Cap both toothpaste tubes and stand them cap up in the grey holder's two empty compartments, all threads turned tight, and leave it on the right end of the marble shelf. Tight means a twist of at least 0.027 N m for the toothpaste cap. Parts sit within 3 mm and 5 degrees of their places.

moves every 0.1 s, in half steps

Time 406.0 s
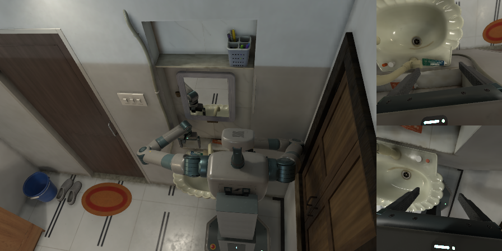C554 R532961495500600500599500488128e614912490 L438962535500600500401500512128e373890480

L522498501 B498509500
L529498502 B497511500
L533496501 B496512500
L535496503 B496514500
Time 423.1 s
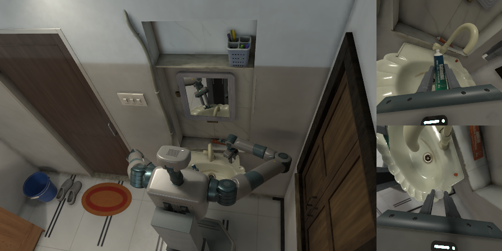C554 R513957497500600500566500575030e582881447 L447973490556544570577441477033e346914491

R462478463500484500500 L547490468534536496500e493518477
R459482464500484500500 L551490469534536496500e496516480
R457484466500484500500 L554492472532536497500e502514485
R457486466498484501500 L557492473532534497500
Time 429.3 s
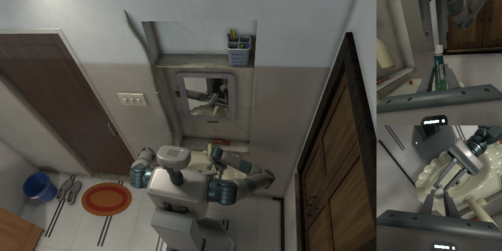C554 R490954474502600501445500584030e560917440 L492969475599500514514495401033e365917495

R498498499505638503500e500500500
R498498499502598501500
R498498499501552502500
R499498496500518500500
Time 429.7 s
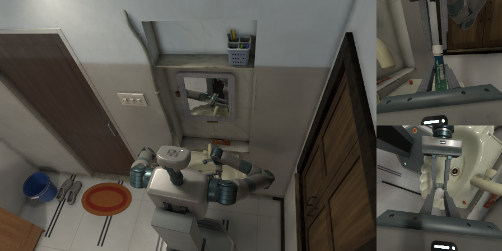C554 R490954474502600501496499600029e559917440 L492969475599500514514495401033e365917495

hold
hold
hold
R498498499500500500510
R498498499500500500509
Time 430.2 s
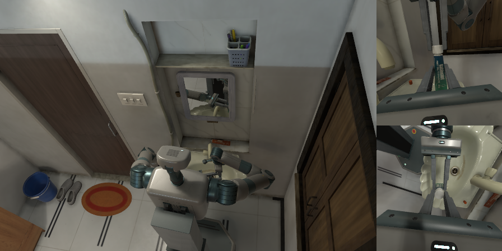C554 R490954474502600501497499600029e559917440 L492969475599500514514495401033e365917495

hold
hold
R499498498500478500500e524466520
R499498498500436500500e539440535
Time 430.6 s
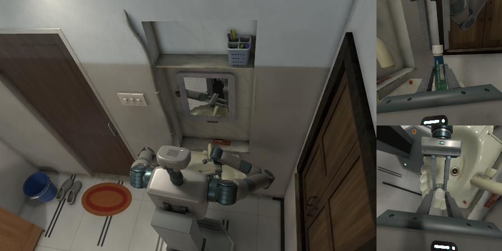C554 R489954474502600501495499600038e560917440 L492969475599500514514494401033e365917496

R501498498498396499500
R499498498498372499500
R499498498498364499500
R499498498498360499500e526438532
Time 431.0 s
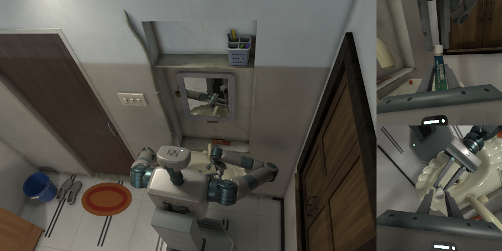C554 R490954474502600502435500576038e566906447 L492969475599500514514494401033e365917496

R499498498497360497500
R499498498497360497500
R499498498495360497500
R499498498496360499500
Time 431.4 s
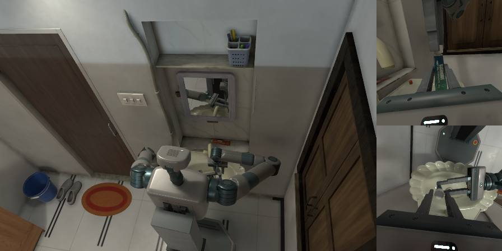C554 R490954474503600502400503505038e569896452 L492969475599500514514494401033e365917496

R499498498496360499500e514444527
R499498496496360499500
R499498496498358499500
R499498498498358499500
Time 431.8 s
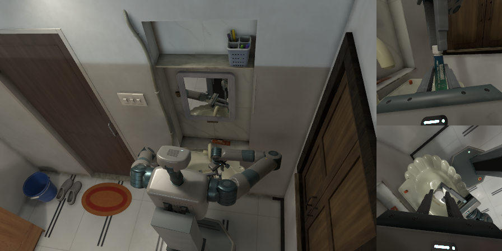C554 R490954474502600501428503431038e571887457 L492969475599500514514494401033e365917495

R499498498498362499500e503446526
R499498498497366497500e500458523
R498498499497368497500
R498498499495366497500
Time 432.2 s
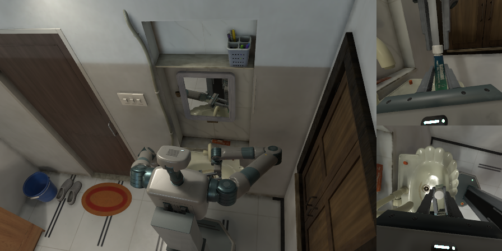C554 R490954474502600502498502400038e571880460 L492969475599500514514494401033e365917495

R499498498495364497500
R499498498496362499500
R499498498498360499500
R498498499498358499500
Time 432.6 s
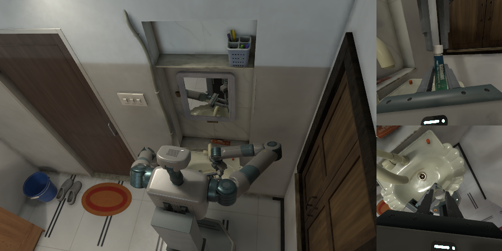C554 R490954474502600501570499429038e571873464 L492969475599500514514494401033e365917495

R497498497497358497500e488446530
R498498499497360497500
R499498498497360497500
R499498498495360497500
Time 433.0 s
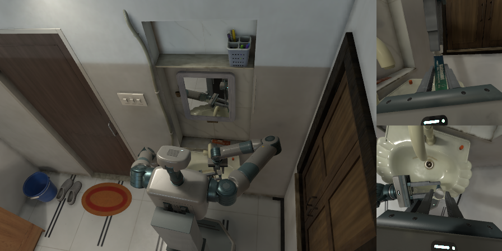C554 R490954474502600502600498502038e569864469 L492969475599500514514494401033e365917495

R499498498495360497500e486446525
R499498498498360499500
R499498498498372499500e482444524
R499498496498414499500
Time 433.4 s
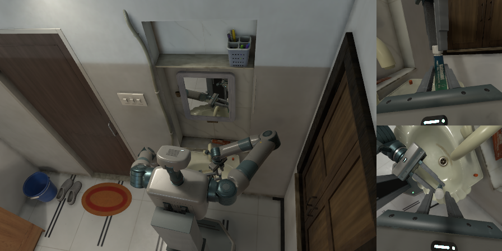C554 R490954474502600502568497574038e567856472 L492969475599500514514494401033e365917495

R499498498499456498500
hold
R499498498500498500497
hold
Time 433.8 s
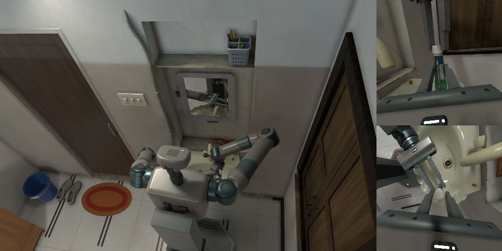C554 R490954474502600502552497585035e565853474 L492969475599500514514494401033e365917495

R499498496500500500497
R499500498500500500500
R499500498500500500497
hold
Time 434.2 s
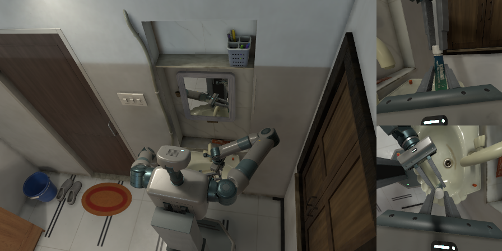C554 R490954474502600501552498585030e565853474 L492969475599500514514494401033e365917495

R499498498500500500497
hold
R499498496500514500500
R497498497502554499500
R497500497502598501500
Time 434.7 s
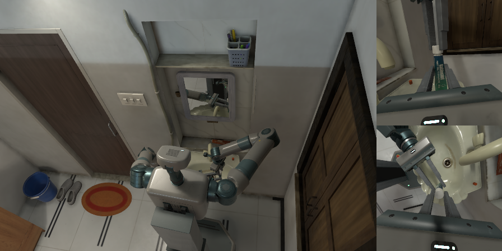C554 R490954474502600501560498580030e566854473 L492969475599500514514494401033e365917495

R499500498502626501500
R499500498503638503500
R499498498505640503500e518550474
R499500498505640503500
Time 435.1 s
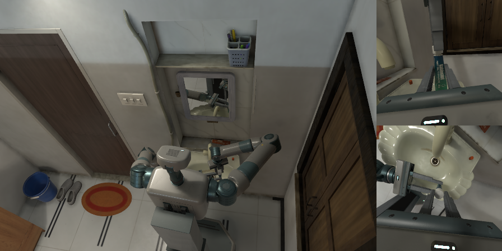C554 R490954474502600501598498518030e569863469 L492969475599500514514495401033e365917496

R499498498504640501500
R499500498502640501500
R499498498503640503500e507550473
R499500498503640503500
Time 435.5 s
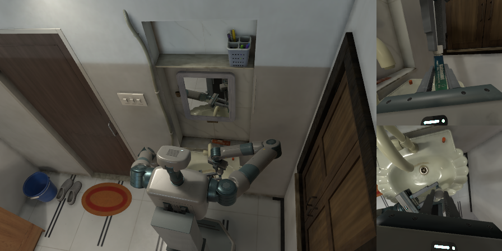C554 R490954474503600501581499441030e571872465 L492969475599500514514494401033e365917496

R499498498505640503500
R499498498504642501500
R498498499504642501500e500548477
R498500499505640503500
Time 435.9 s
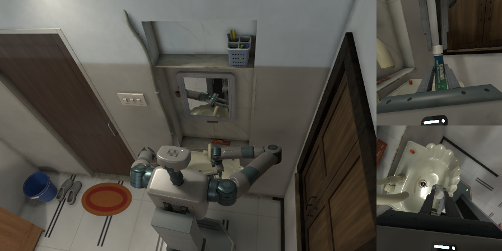C554 R490954474503600501512501401030e571880461 L492969475599500514514495401033e365917496

R498500499505640503500
R499500496505640503500
R499498496503640503500e496548472
R499498498503640503500
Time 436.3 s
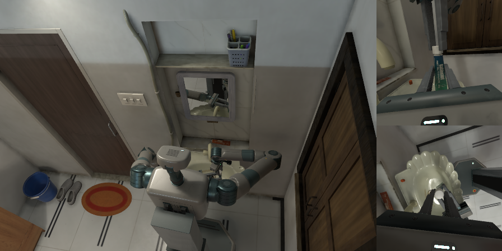C554 R490954474502600501436502423030e571889456 L492969475599500514514495401033e365917496

R499498498504640501500
R499500498504628501500
R499500496502588501500
hold
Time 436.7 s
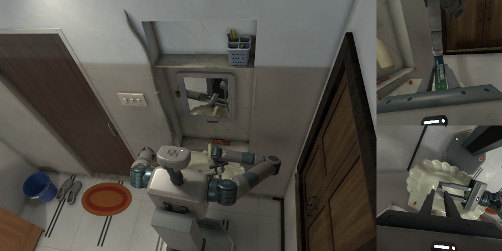C554 R490954474502600501401502485030e569897451 L492969475599500514514495401033e365917496

hold
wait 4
R498500499
hold
hold
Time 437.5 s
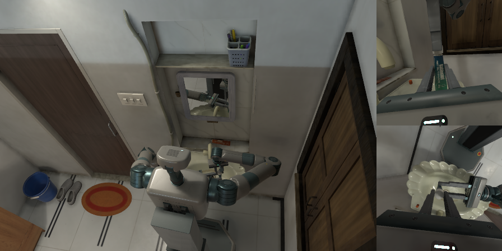C554 R490954474502600501400502491030e569897451 L492969475599500514514494401033e365917496

R498500499499500498495 L499498498500500500510
hold
hold
hold
L499492498
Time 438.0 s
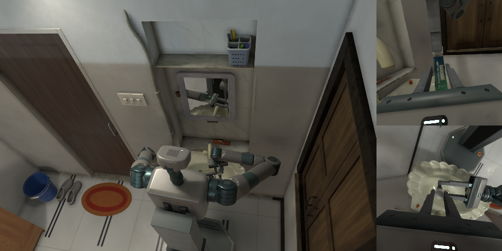C554 R490955474503600501400503491030e569897452 L492969475599500514514494401043e365917496

L499476496502500499500
L497456497506500498495
L497438497508500500500
L498428494510500499500e482474518
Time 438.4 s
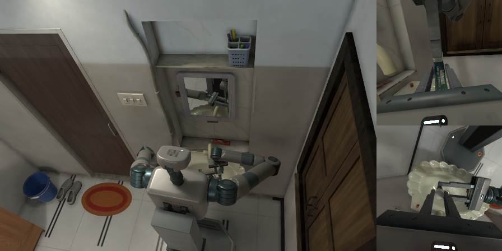C554 R490955474502600501400503491030e569897452 L492964475599500514514497401038e363916497

L498432494510500499500e487476518
L498444494508500498500e490480515
L499466496
L499482498501500498497
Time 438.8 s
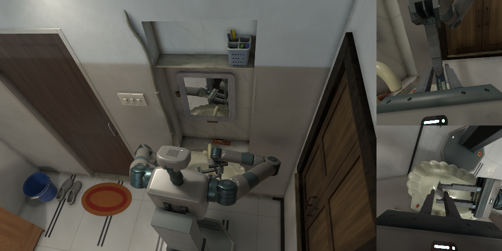C554 R490955474502600501400503491030e569898452 L491954474599499514514501401038e360912499

L499494498
L499498498500500500495
hold
L499498496500500500495
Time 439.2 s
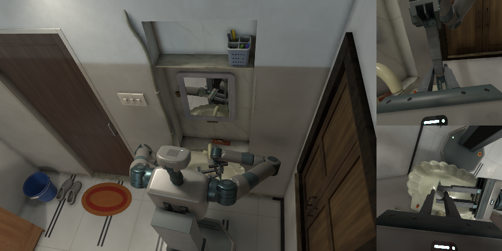C554 R490955474503600501400503491030e569897452 L492953474599498515515501401031e360912499

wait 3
L499498496500500500495
hold
hold
R499498498502500501510
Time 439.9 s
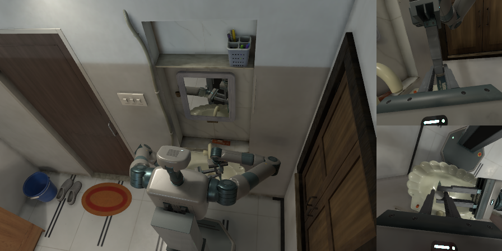C554 R490955474503600501401503490030e569897452 L491953474599498515515501401029e360912499

hold
R499498498
R498476499500500500500e502480514
R498444499e506446536
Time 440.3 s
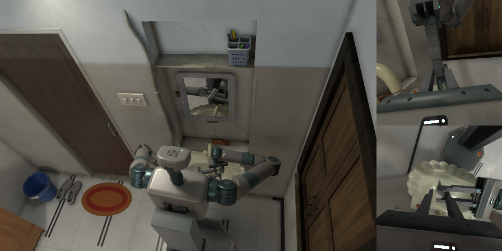C554 R490953474502600502400502490040e569897451 L492953474599498515515501401029e360912499

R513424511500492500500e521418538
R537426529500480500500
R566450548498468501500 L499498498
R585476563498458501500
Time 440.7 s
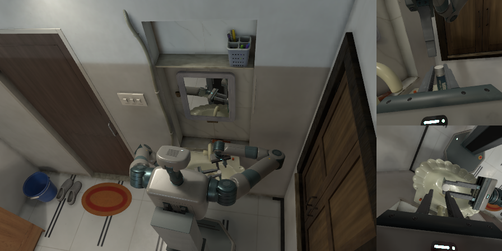C554 R496942479502600501402502479040e574884455 L491953474599498515515501401029e360912499

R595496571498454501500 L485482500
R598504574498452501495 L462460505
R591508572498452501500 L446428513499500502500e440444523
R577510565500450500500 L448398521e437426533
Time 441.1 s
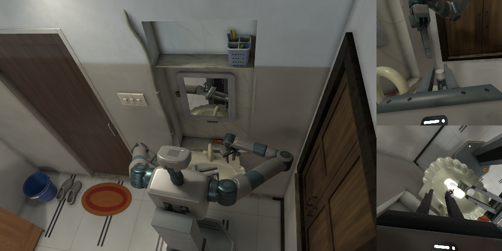C554 R512943492501600500412500453040e583876448 L486946476599500515515501401029e355909500

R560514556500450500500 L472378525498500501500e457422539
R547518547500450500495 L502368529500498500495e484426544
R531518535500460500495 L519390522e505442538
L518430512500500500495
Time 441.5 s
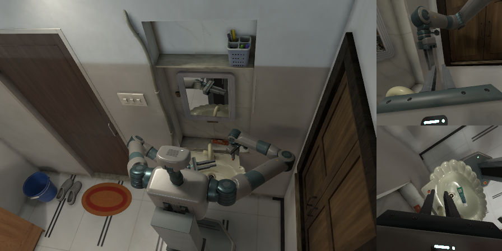C554 R520946500500600499427500431030e585874446 L485927480599501516516500401014e350896507

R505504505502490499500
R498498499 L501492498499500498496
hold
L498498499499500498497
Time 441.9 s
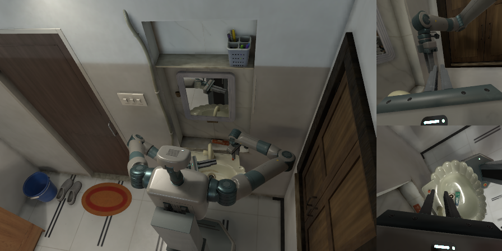C554 R520947500500600500429500430030e585873446 L486925480599500516516500401003e351894508

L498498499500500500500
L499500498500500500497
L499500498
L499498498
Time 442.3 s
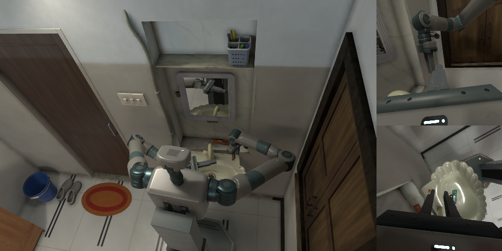C554 R520947500500600500429500430030e585873446 L486925480599500516516500401000e350895508

hold
L498498499500500500540
L493510498492494502540
L489526497484486502540
